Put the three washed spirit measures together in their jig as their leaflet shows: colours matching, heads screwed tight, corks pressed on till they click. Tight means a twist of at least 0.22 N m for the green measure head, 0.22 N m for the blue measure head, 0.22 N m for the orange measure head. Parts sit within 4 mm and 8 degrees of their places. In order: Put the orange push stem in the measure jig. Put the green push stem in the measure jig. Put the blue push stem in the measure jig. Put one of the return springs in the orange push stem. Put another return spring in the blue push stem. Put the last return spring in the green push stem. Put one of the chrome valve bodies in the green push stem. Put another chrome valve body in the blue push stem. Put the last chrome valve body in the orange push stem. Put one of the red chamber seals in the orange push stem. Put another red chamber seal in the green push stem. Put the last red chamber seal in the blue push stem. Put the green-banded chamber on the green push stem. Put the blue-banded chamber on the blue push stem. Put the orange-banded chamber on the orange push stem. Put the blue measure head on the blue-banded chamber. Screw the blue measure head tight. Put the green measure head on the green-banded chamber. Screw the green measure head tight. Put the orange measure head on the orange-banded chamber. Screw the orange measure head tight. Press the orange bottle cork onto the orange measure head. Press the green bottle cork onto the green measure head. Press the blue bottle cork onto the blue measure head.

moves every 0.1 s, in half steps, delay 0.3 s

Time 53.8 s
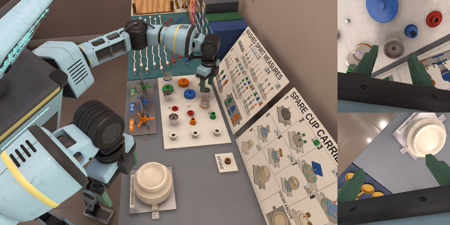C545 R462632319499600500542501591110e406588269 L537673458500600500565500576055e462614477

L500522500
L500512500
L500508500
hold
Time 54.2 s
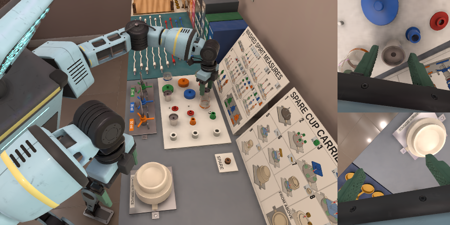C545 R462632319499600500542501591110e406588269 L537679459500600500565500576055e462614476

L500502500
L500500500500500500480
hold
hold
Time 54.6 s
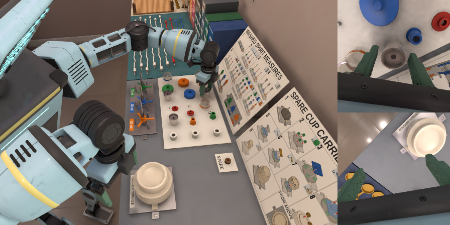C545 R462632319499600500542501591110e406588269 L537681459500600500565500576055e462615476

hold
L500498500
L500482500500500500494
L497464500
L490450502500498500500
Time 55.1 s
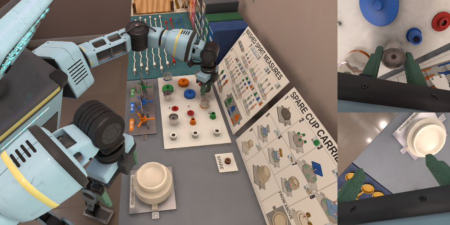C545 R462632319499600500542501591110e406588269 L537681459500600500565500576039e462615476

L478446505500494500500
L454452508500486500500
L429460514500478503500
L412464518499474502500
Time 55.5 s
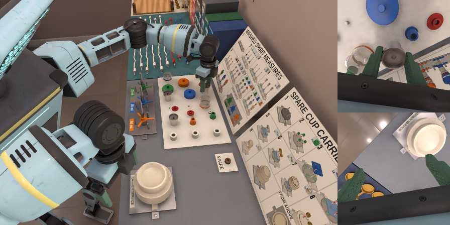C545 R462632319499600500542501591110e406588269 L535672459501600500564500577039e461612478

L405466517499474502500
L404466519500472503500
L405466517500472503500
L405466517500472500500
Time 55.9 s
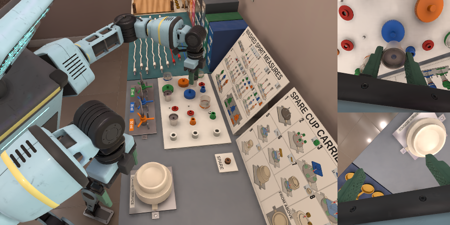C545 R462632319499600500542501591110e406588269 L516663462501600500548500588039e445613493

L404464519500472500500
L402464520500472503500
L407466519500472503500e438532524
L413470516500474503500e442524520
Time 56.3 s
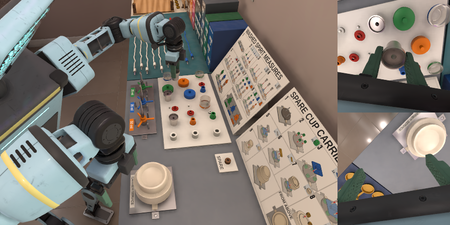C545 R462632319499600500542501591110e406588269 L496655466501600500528500596039e430621503

L422472516500476503500e443508518
L426474514499478502500e439492517
L424480513500478503500e433484517
L430488512500480503500e433484515
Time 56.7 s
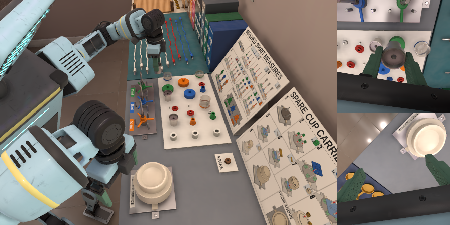C545 R462632319499600500542501591110e406588269 L479649470501600500511500599039e420626506

L444500511499484502500e441494508
L465506507500490500500e461500504
L485506503
L497502500
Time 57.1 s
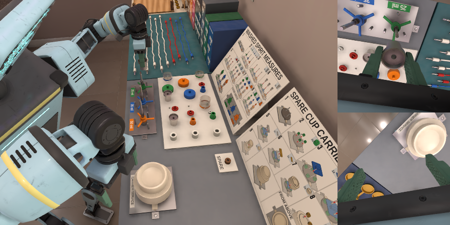C545 R462632319499600500542501591110e406588269 L463646473500600500495500600039e406624509

L500500500499500502500
hold
hold
L500514500
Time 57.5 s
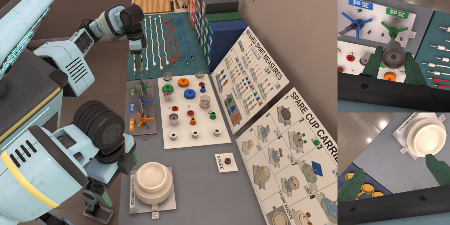C545 R463632319499600500542501591110e406588269 L460647473500600500492500600039e400624510

L501528498
L501530498
L500528500
L500538500
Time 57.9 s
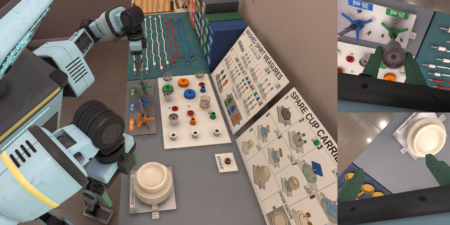C545 R462632319499600500542501591110e406588269 L460649473500600500492500600039e400624510

L500550500
L500558500
L500560500
L499548502e484498500
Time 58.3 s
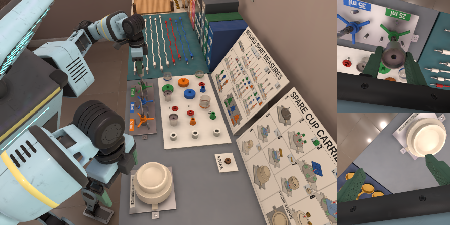C545 R462632319499600500542501591110e406588269 L460658473500600500492500600039e396626510

L499530502
L500518500
L501510498
L500506500
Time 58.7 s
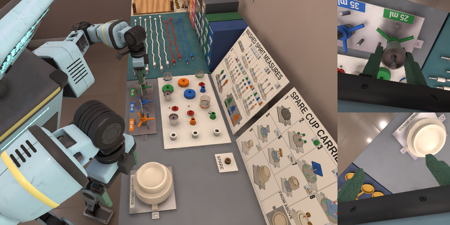C545 R462632319499600500542501591110e406588269 L460669473500600500492500600039e393626510

L500502500
hold
hold
L500500500500500500514
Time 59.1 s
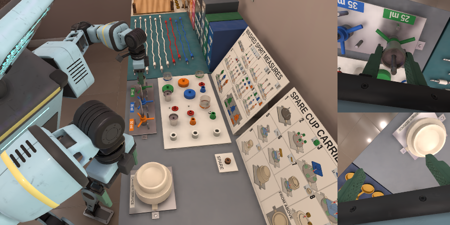C545 R462632319499600500542501591110e406588269 L460670473500600500492500600039e393626510

hold
hold
hold
L500490500
L500472500
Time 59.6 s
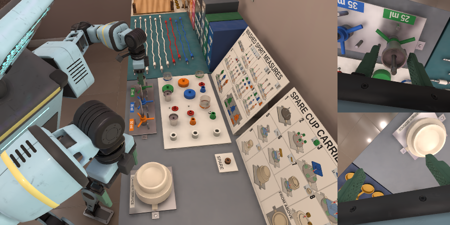C545 R462632319499600500542501591110e406588269 L460670473500600500492500600053e393626510

L505456497
L515446492
L531458484
L546482476
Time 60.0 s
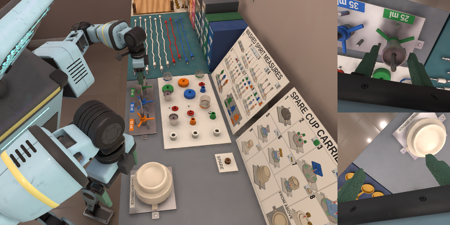C545 R462632319499600500542501591110e406588269 L460667473500600500492500600053e393626510

L561510467500500500503
L573534459
L580548454
L584552455
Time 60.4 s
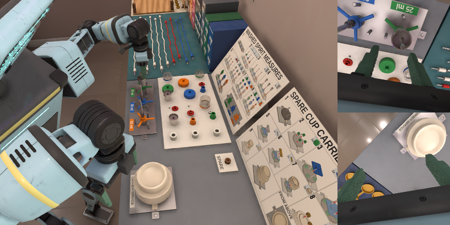C545 R462632319499600500542501591110e406588269 L466659470500600500492500600053e403624510

L572546461
L553534471
L531520484
L512508495
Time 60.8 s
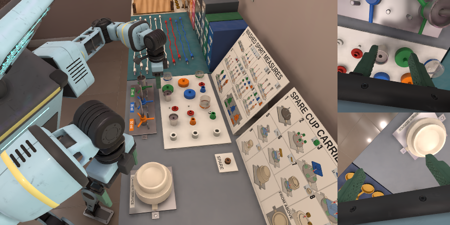C545 R462632319499600500542501591110e406588269 L483668460500600500492500600056e422621506

hold
L500500500
hold
L500508500
